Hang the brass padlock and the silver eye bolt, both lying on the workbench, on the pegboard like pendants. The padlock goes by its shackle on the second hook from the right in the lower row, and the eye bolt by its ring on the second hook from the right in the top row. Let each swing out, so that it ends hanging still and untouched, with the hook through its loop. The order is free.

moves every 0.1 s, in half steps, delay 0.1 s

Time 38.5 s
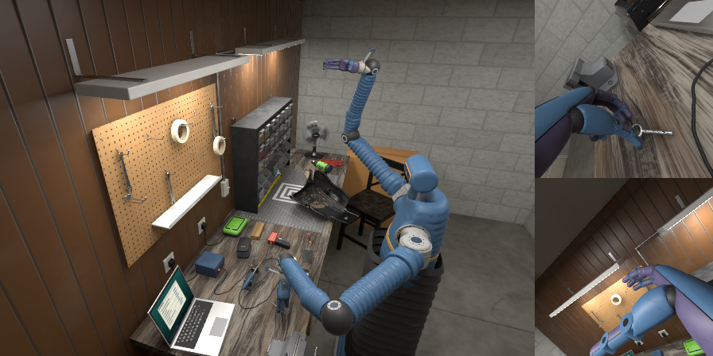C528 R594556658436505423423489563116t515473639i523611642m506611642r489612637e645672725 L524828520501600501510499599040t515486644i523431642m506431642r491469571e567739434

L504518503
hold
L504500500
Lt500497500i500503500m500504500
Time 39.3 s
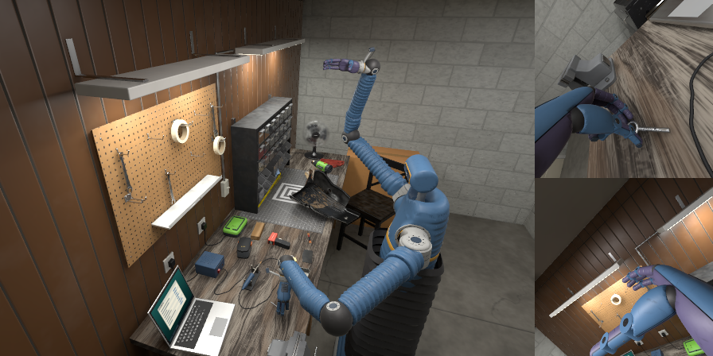C528 R594556658436505423423489563116t515473639i523611642m506611642r489612637e644672725 L524831520500600502510498599030t515482644i524435642m506438642r491469571e567740434

Lt500495500i500505500m500505500
Lt500501500i500505500m500500499
Lt500499500i500501500m500501499
Lt500495500i500501499m500503498r500500499
Lt500491501i499502499m500504499r500500496
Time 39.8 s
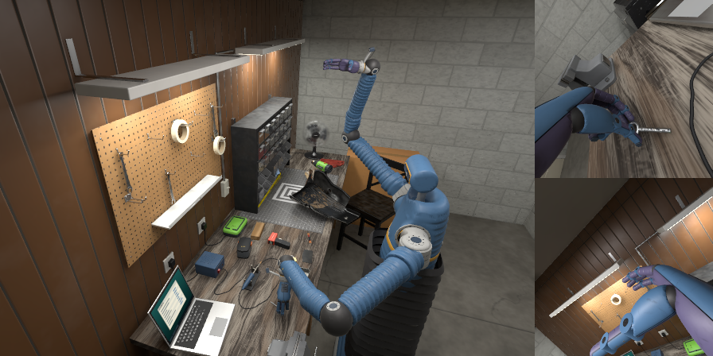C528 R594556658436505423423489563116t515473639i523611642m506611642r489612637e644672725 L524831520500600502510498599026t515480644i524439642m506439642r491469571e567740434

hold
Lr500500496
Lt501493500i500503499r500499496
hold
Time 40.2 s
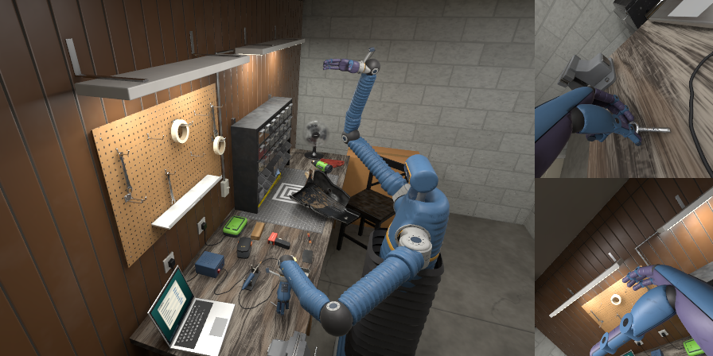C528 R594556658436505423423489563116t515473639i523611642m506611642r489612637e644672725 L524831520500600502510498599025t515480645i524439642m506439642r491468565e567740434

Lr500499497
L504500498500502500500r500499497
L505500497500508500500
L507500497500516500500r500499498e503494496
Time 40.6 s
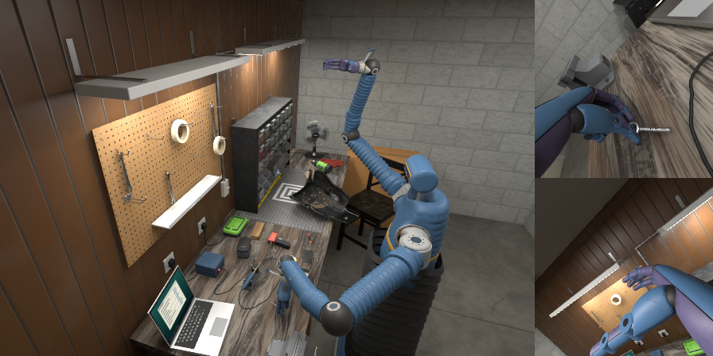C528 R594556658436505423423489563116t515473639i523611642m506611642r489612637e644672725 L524831520500600502513498599025t515480644i524440642m506440642r491467561e568740434

L511500495500524500500e505490496
L514500493498530501500
L516498492498536501500
L516500492500538500500
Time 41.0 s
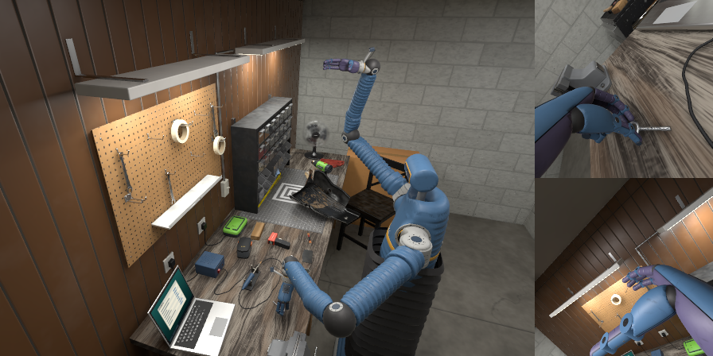C528 R594556658436505423423489563116t515473639i523611642m506611642r489612637e644671725 L526831519500600502533498594025t516480644i524440642m506440642r491466560e571738430

L516500492500538500500
L516498492500538500500
L516498492500538500500t498493500r499499499
L516498492500538500500
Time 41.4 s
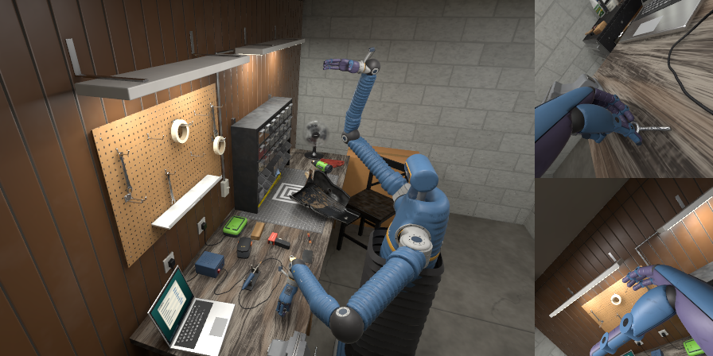C528 R594556658436505423423489563116t515473639i523611642m506611642r489612637e644672725 L529831518501600502558498582025t515479644i524440642m506440642r491466560e576737424

L516498492500536500500e524492475
L516498492500538500500e526490475
L514498493500538500500
L514498493500538500500
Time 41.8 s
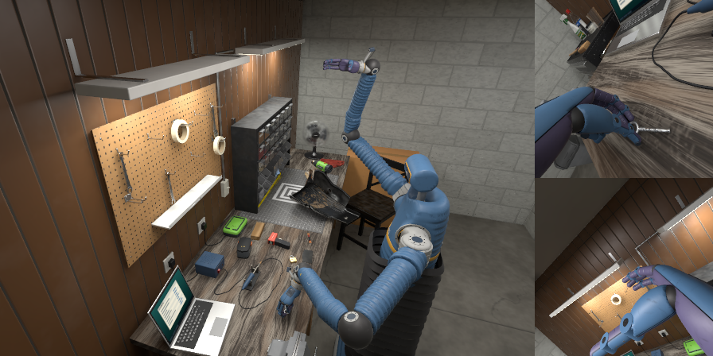C528 R594556658436505423423489563116t515473639i523611642m506611642r489612637e644672725 L531831516502600501578498563025t514479644i524440642m506439642r490465559e582736418

L516498492500536500500
L516498492500538500500
L514498493501538502500t501494500
L516498492501538502500
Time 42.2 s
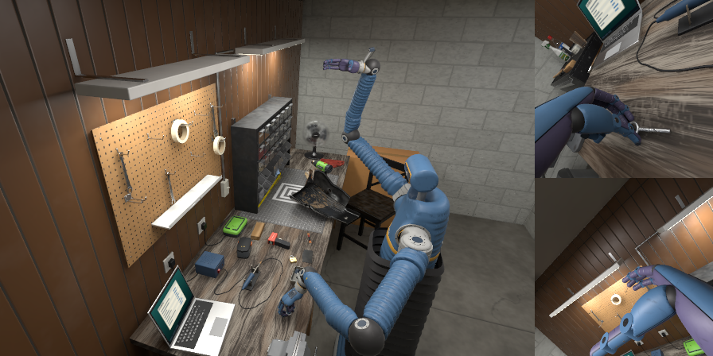C528 R594556658436505423423489563116t515473639i523611642m506611642r489612637e644672725 L534831514502600501592498540025t514479644i524439642m506439642r490465559e590736412

L516496492500536500500
L514496493500536500500
L514498493501538502500
L515498495500538500500
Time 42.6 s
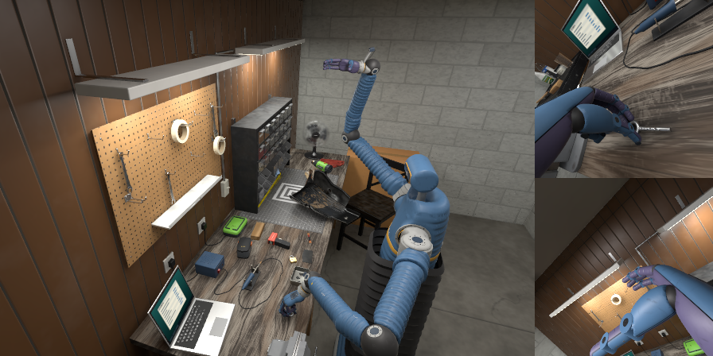C528 R594556658436505423423489563116t515473639i523611642m506611642r489612637e644672725 L536831513502600500599499513024t515478644i524439642m506439642r490465559e598736405

L516498492500538500500
L514498493502536499500
L514498493502536499500
L514498493500536500500
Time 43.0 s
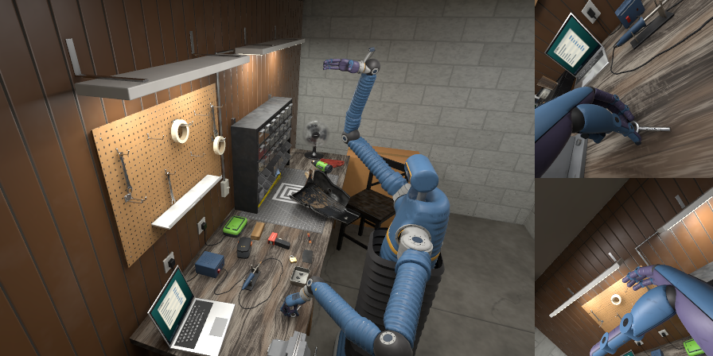C528 R594556658436505423423489563116t515473639i523611642m506611642r489612637e644672725 L539831511502600500599498486024t515478644i524439642m506439642r490465559e607736400

L514498493501538502500
L514498493502538499500
L516498492502536499500
L514498493500536500500
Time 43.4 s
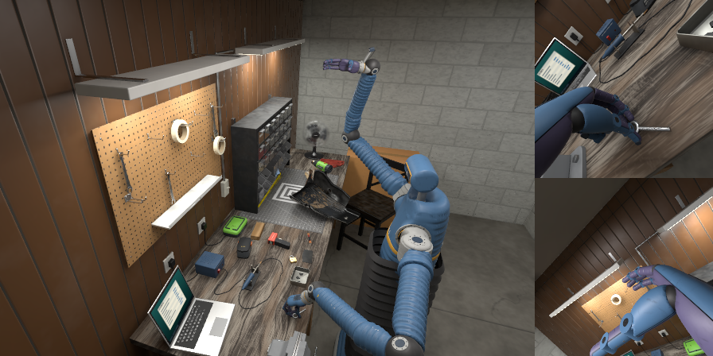C528 R594556658436505423423489563116t515473639i523611642m506611642r489612637e644672725 L542831510502600499591498460024t515478644i524439642m506439642r490465559e615735396

L514498493500538500500
L514498493502538499500
L516498492502536499500
L516498492500536500500
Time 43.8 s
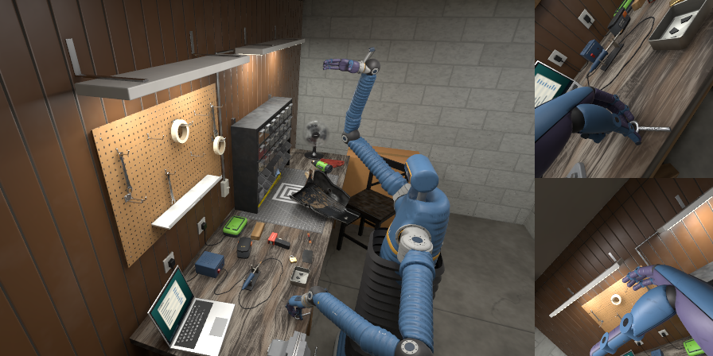C528 R594556658436505423423489563116t515473639i523611642m506611642r489612637e644672725 L545831508501600499577498436024t515478644i524439642m506439642r490465559e620735394

L514498493500538500500
L514498493499538498500
L514498493499536498500
L515498495502536499500
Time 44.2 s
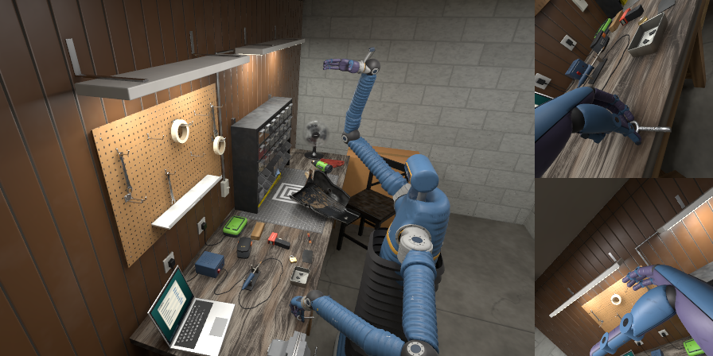C528 R594556658436505423423489563116t515473639i523611642m506611642r489612637e644672725 L547831507501600498557498418024t515478644i524439642m506439642r490465559e623735392

L513498496502534499500
L513498496500530500500
L512498497500526500500
L510498497499520498500
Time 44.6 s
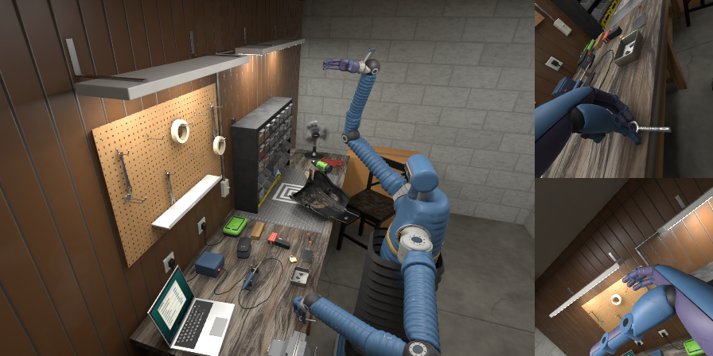C528 R594556658436505423423489563116t515473639i523611642m506611642r489612637e644672725 L549831506500600499537499407024t515478644i524439642m506439642r490465559e624735392

L508498498499514498500
L504498500500508500500
L504498500500504500500
hold
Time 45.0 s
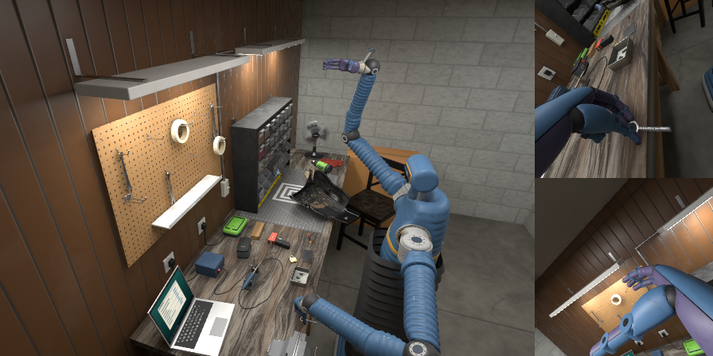C528 R594556658436505423423489563116t515473639i523611642m506611642r489612637e644672725 L550831505500600499530499405024t515478644i524439642m506439642r490465559e624735392

L503498501
hold
L503492501t500497500i500501500m500502500
L503484501t499500500i500501500m500500501
L503472501500498500500t500501500i500499500m500499500
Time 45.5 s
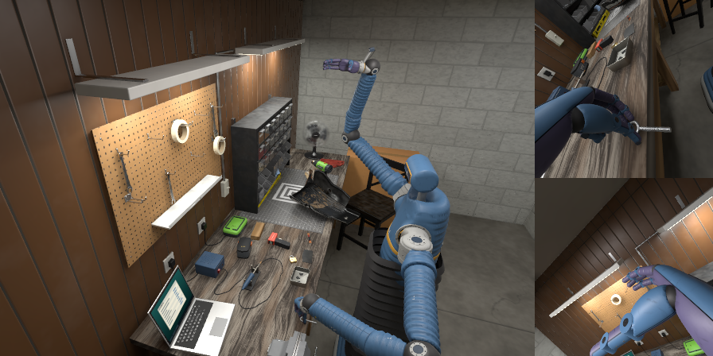C528 R594556658436505423423489563116t515473639i523611642m506611642r489612637e644672725 L550829505501600499530499405023t515478644i524440642m506439643r490465559e624735392

L503458501500494500500t500502500i500498500
L504460500499484498500m500498499r500502504
L506478499499472498500r501502506
L509492500499466498500r501502508
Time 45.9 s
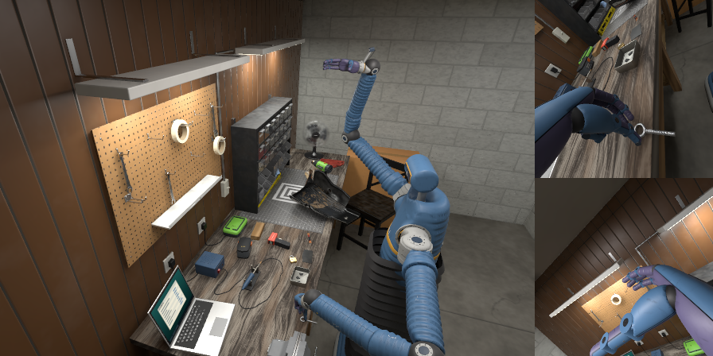C528 R594556658436505423423489563116t515473639i523611642m506611642r489612637e644672725 L551823505502600499541498409027t515480644i524438642m507437642r491467563e628734391

L508496498499464498500r500501506
L508498498499462498500r500501504
L506498499499462498500r500501502
L509496500501462497500
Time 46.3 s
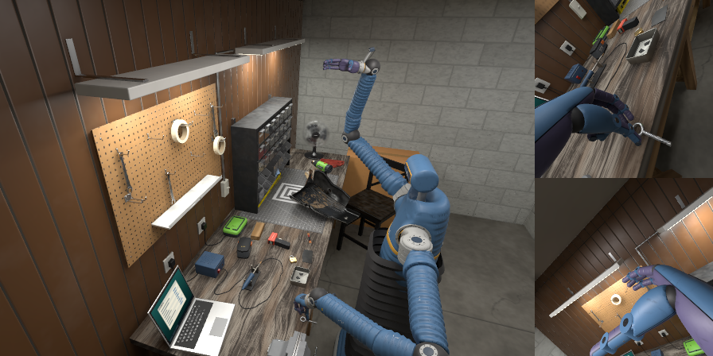C528 R594556658436505423423489563116t515473639i523611642m506611642r489612637e644672725 L552824504504600499564497423027t515480644i524438642m507437642r491469569e630734390

L508496498501462497500r500500501
L508496498499462498500
L508498498499462498500
L508498498499462498500
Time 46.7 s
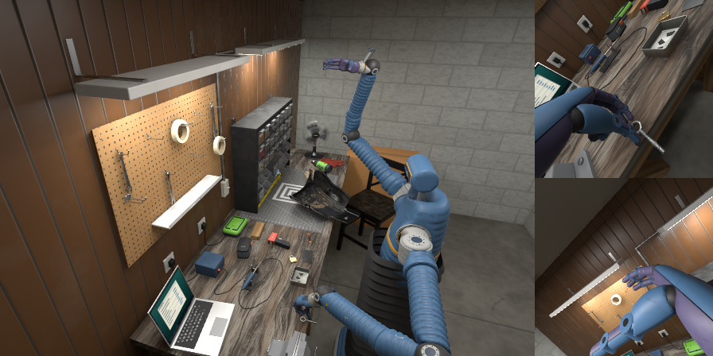C528 R594556658436505423423489563116t515473639i523611642m506611642r489612637e644672725 L553824504506600501583495444027t515480644i524438642m507437642r491469570e631734390

L509498500499462498500
L509496500499462498500
L508496498499462498500
L508496498499462498500
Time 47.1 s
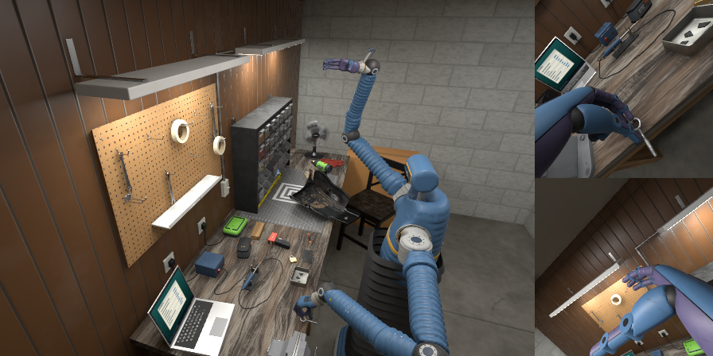C528 R594556658436505423423489563116t515473639i523611642m506611642r489612637e644672725 L554824503507600503595494469027t515480644i524438642m507437642r491469570e630734390

L508498498499462498500
L508498498499462498500
L508498498499462498500
L508496498499462498500
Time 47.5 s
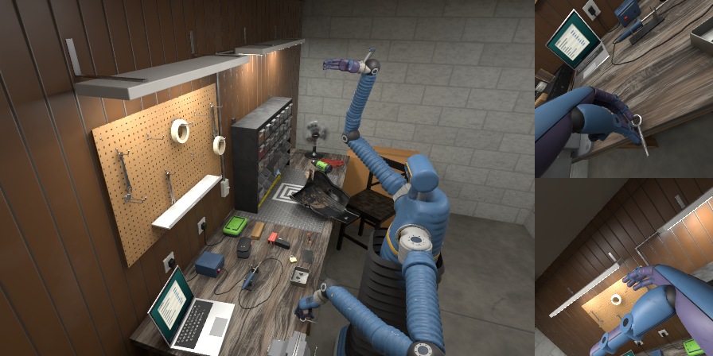C528 R594556658436505423423489563116t515473639i523611642m506611642r489612637e644672725 L556824503508600505600492497027t515480644i524438642m507437642r491469570e626734391

L510496497499462498500
L511498499498462496500
L509498500498464496500
L508496498499464498500
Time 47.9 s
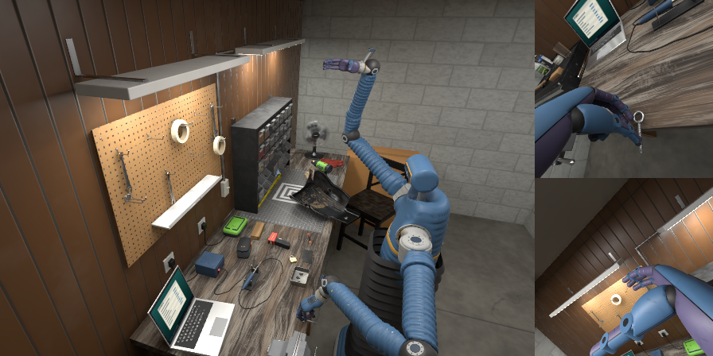C528 R594556658436505423423489563116t515473639i523611642m506611642r489612637e644672725 L557824502508599507596490525027t515480644i524438642m507437642r491469570e620735393

L508496498499462498500
L508498498498462496500
L508498498498462496500
L508498498499462498500e462498518
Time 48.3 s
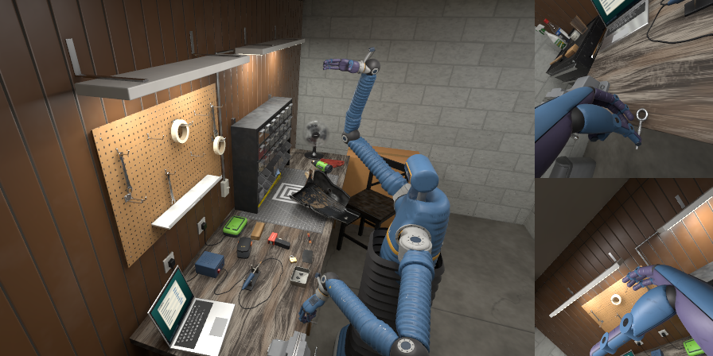C528 R594556658436505423423489563116t515473639i523611642m506611642r489612637e644672725 L558824502508599510585488551027t515480644i524438642m507437642r491469570e615736396

L508496498499462498500
L508496498498462496500
L510500497498462496500
L510498497499464498500
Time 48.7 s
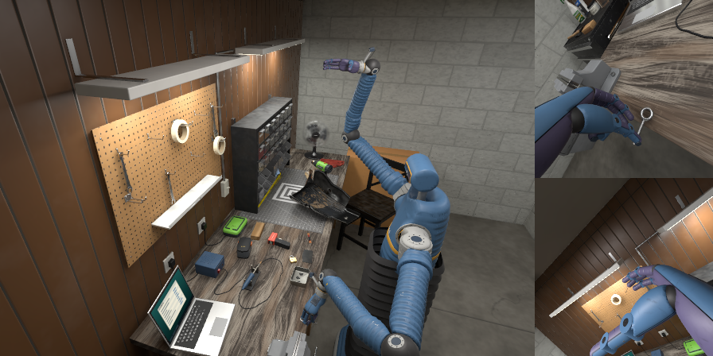C528 R594556658436505423423489563116t515473639i523611642m506611642r489612637e644672726 L560824501507599511567487573027t515480644i524438642m507437642r491469570e609736399

L509496500499464498500
L509496500498464496500
L508496498498466496500e470496516
L508498498499470498500
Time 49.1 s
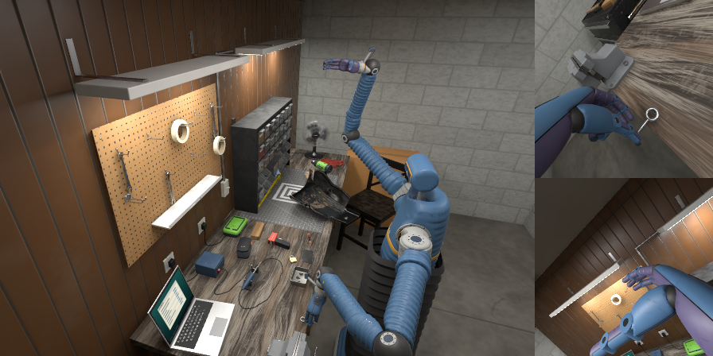C528 R594556658436505423423489563116t515473639i523611642m506611642r489612637e644672725 L561824501505599513546486588027t515480644i524438642m507437642r491469570e604736402

L506496499499476498500
L506496499499482498500
L504496500499486498500
hold
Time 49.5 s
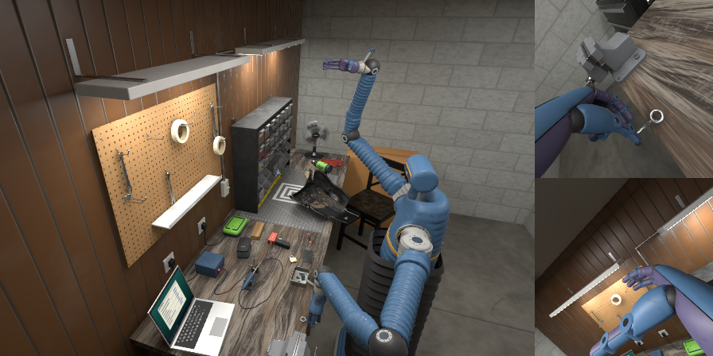C528 R594556658436505423423489563116t515473639i523611642m506611642r489612637e644672725 L562824500504599513532486594027t515480644i524438642m507437642r491469570e601736403

L504496503500496500500
hold
L503498501500500500500
hold
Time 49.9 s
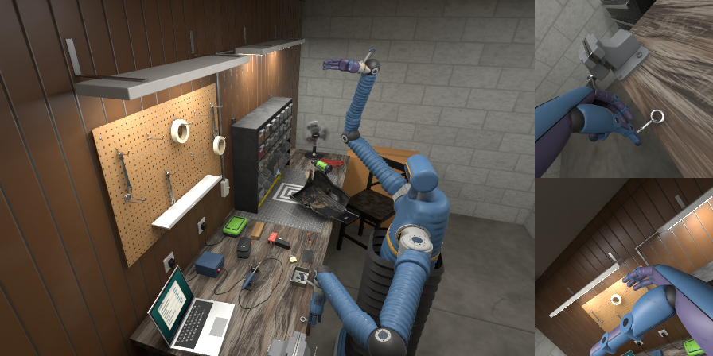C528 R594556658436505423423489563116t515473639i523611642m506611642r489612637e644672725 L562825500504599513530486594027t515480644i524438642m507437642r491469570e601736404

hold
hold
L502506504500502500500
L501518506
L499524507500502500500
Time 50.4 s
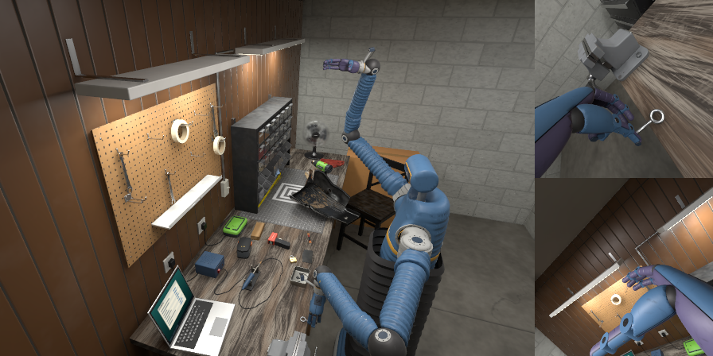C528 R594556658436505423423489563116t515473639i523611642m506611642r489612637e644672725 L562826501504599513531486594027t515480644i524438642m507437642r491469570e600736404

L501526506500502500500
L502522504500502500500
L504516503
L504506503
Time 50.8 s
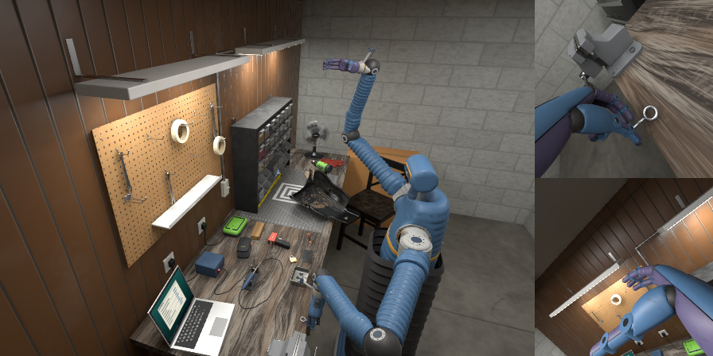C528 R593556658436505423423489563116t515473639i523611642m506611642r489612637e644672725 L561832502505599513532486594027t515480644i524438642m507437642r491469570e598738406

hold
hold
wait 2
L504498503t500498500i500501500m500502500
Lt500495500i500504500m500505500
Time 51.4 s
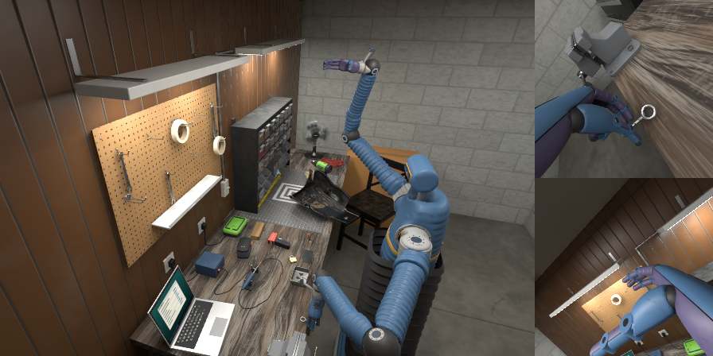C528 R594556658436505423423489563116t515473639i523611642m506611642r489612637e644672725 L561833502505599513533486594027t515480644i524438642m507437642r491469570e598738406

Lt500495500i500504500
Lt500495500i500505500m500505500
Lt500495499i500504500m500505500
Li500505500m500505500
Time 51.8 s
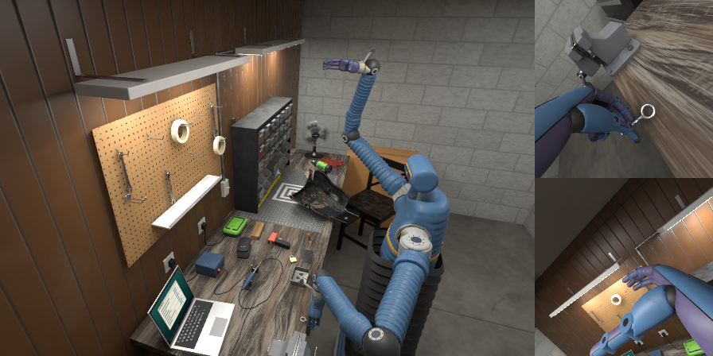C528 R594556658436505423423489563116t515473639i523611642m506611642r489612637e644672725 L561833502505599513533486593015t515474644i524443642m506443642r491469570e598738406

Lt500495499i500505500m500505500
Lt500499500i500505500m500505500
Lt500498500i499501499m500501499
Lt501492500i498502499m499503498r500500498
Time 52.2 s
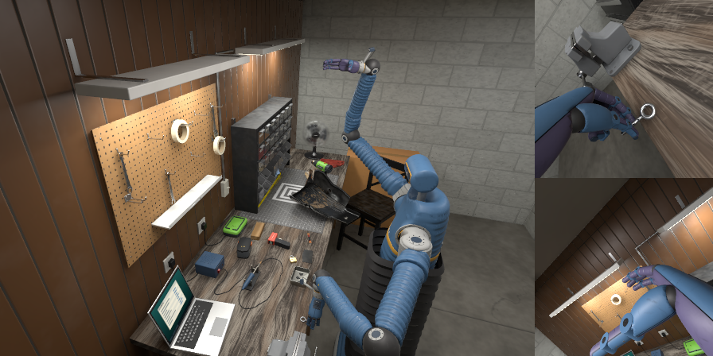C528 R594556658436505423423489563116t515473639i523611642m506611642r489612637e644672725 L561833502505599513533486594007t515470644i525448643m507448643r491469570e598738406

Lt501485499i498504498m499504497r500500496
Lt501485499i499506498m500506497
Li499507497m500507497r500499496
Li499508497r500499496
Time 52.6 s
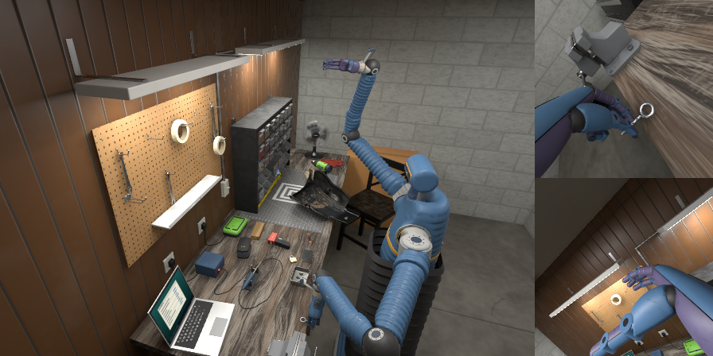C528 R594556658436505423423489563116t515473639i523611642m506611642r489612637e644672725 L561833502505599513533486593004t515466644i524447642m506447642r491469566e598738406

hold
Lr500499497
hold
L503494501i498507497r500499497
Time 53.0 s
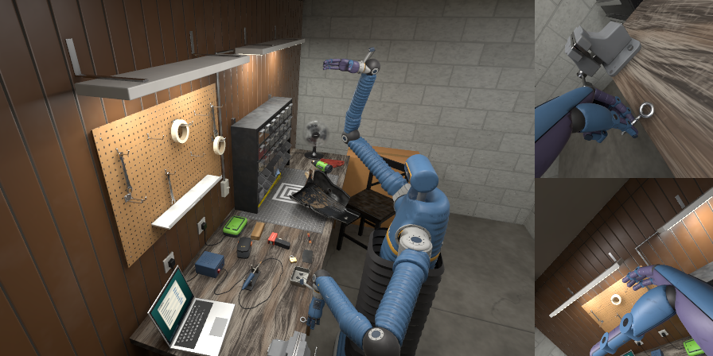C528 R594556658436505423423489563116t515473639i523611642m506611642r489612637e644672725 L561833502505599513532486594004t515466644i524447642m506448642r491467562e598738406

L503488501
L501480502r500499497
L495476504
L489474505r500498499
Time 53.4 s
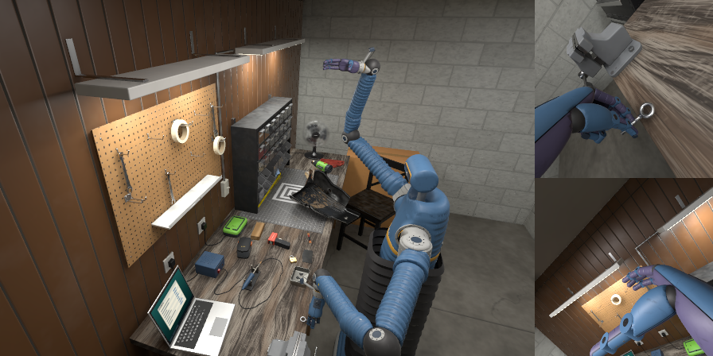C528 R594556658436505423423489563116t515473639i523611642m506611642r489612637e644672725 L561831502505599513532486594004t515466644i524447642m506448642r491466558e598737406

L487478506
L491484504
L497490504
L501494502
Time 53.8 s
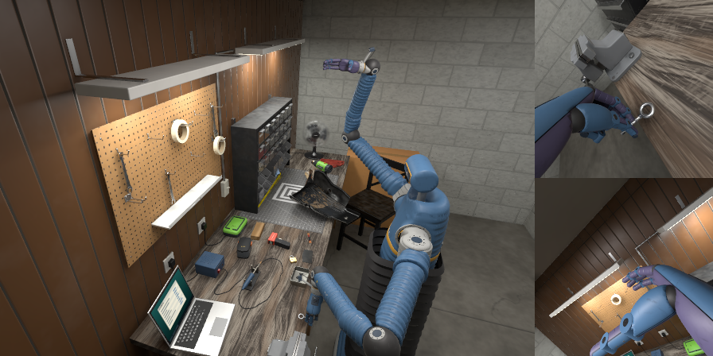C528 R594556658436505423423489563116t515473639i523611642m506611642r489612637e644672725 L559827503505599513532486594004t515466644i524447642m506448642r491464558e597737406

hold
hold
L495486509499502503500
L488470517500502504500
L480452527501504506500
